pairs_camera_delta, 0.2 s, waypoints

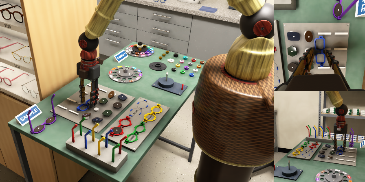R -222 41 1231, -9 88 47, -88 -29 37, 46. Base. Camera 754, 3 -83 -55

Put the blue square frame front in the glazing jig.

position x=-1 y=+5 z=+3 rotation rx=+0.0 ry=-0.2 rz=+0.3 grip=-13 | base forward=+0 left=+0 turn_left=+0.0
